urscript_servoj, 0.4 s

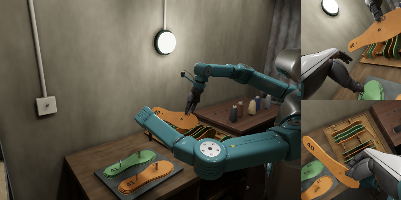R joints 119 2 -92 68 104 -87 154, 537 82 236, 7 69 -72, 13 -72 -68, 0, tips 15 40 124, 23 54 125, 6 53 124. L joints 84 51 -63 71 116 -54 -43, 644 254 173, 20 -35 -92, -59 71 -40, 84, tips 15 3 125, 24 -96 126, 6 -96 125. Torso joints 265. Base. Camera 115 996 614, 55 -78 -30, -81 -58 0
servoj([2.0796, 0.0300, -1.6021, 1.1874, 1.8235, -1.5188, 2.6886]) # right
rq_move(255) # right
set_thumb([0.015, 0.040, 0.124]) # right
set_index([0.023, 0.054, 0.125]) # right
set_middle([0.006, 0.053, 0.124]) # right
servoj([1.4740, 0.8842, -1.1009, 1.2397, 2.0289, -0.9463, -0.7464]) # left
rq_move(31) # left
set_thumb([0.015, 0.003, 0.125]) # left
set_index([0.024, -0.096, 0.126]) # left
set_middle([0.006, -0.096, 0.125]) # left
set_torso([0.265])
set_base([0.000, 0.000, 0.0000])

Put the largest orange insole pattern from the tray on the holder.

servoj([2.0810, 0.0326, -1.6028, 1.1951, 1.8204, -1.5157, 2.6920]) # right
set_thumb([0.017, 0.055, 0.118]) # right
set_index([0.021, 0.045, 0.121]) # right
set_middle([0.005, 0.046, 0.121]) # right
servoj([1.3903, 0.7009, -0.8578, 1.1030, 2.3825, -1.2533, -1.2533]) # left
set_middle([0.006, -0.097, 0.125]) # left
set_base([0.000, 0.000, 0.0003])
